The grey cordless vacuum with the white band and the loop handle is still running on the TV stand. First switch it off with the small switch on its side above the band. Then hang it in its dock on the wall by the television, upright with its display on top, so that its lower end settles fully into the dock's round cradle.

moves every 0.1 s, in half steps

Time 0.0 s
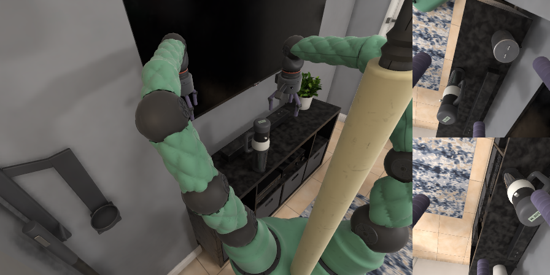C540 R566629436500600500400500508102e605563357 L468613423500600500400500508102e472559335

R503502497500500500460 L503500497
R500514504502494501460
R500534517504484500460
R498558533509472499500
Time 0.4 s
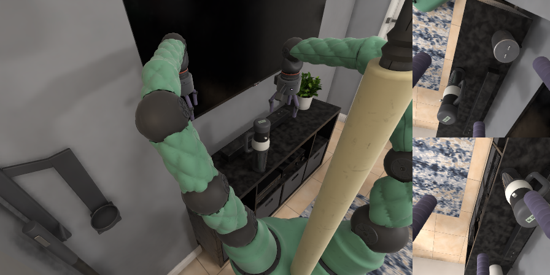C540 R566632438500600501400500503083e604563358 L468613423500600500400500508102e472559335

R497578546514464497460
R496590554516458498460
R494596555516454498460 L501502496
R494596555516454498460
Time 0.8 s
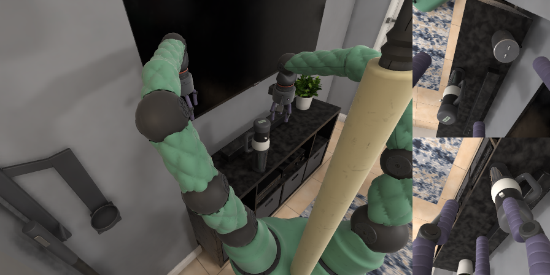C540 R565645446501600508402502482052e603567364 L468613423500600500400500508102e472559335

R496596556518454498460
R495598558519454496466
R495600558519452496500
R493606557518454498500
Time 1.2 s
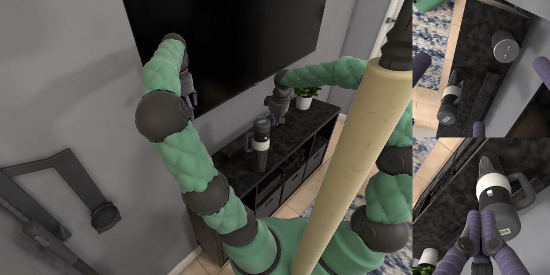C540 R563663457499598518411507454002e601572371 L468613423500600500400500508102e472559335

R491608557516456498500
R493612553515462499500
R493612547513468499500
R495602536511476500500
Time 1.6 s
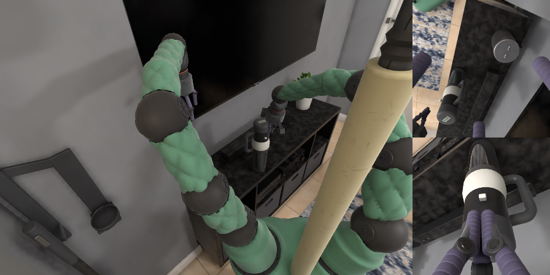C540 R562680465495597524422511438002e599581381 L468613423500600500400500508102e472559335

R496584528509482499500
R497556518
R499530508503494499500
hold
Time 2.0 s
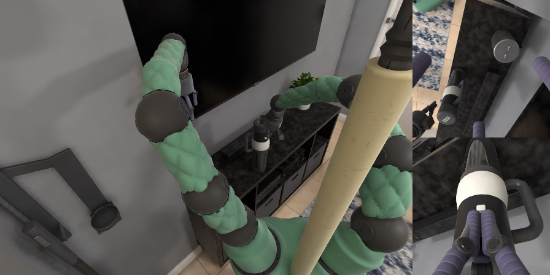C540 R561691469493596526428514432002e598587386 L468613423500600500400500508102e472559335

hold
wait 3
R503502497
R504502495
hold
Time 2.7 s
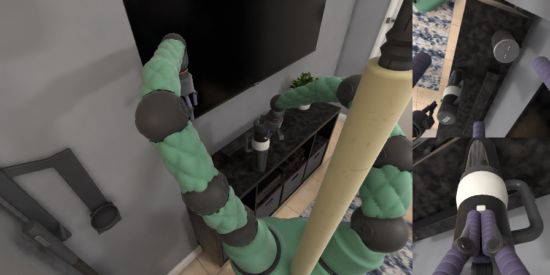C540 R561691469494596526428514432002e598587386 L468613423500600500400500508102e472559335

hold
hold
R501504498
R499518508
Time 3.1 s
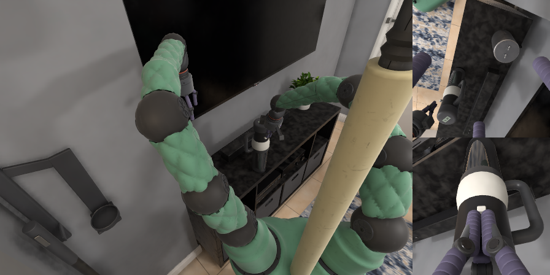C540 R561691469494596526428514432002e598587386 L468613423500600500400500508102e472559335

R498532516
R498540516
R498540510
R501536503502498501500
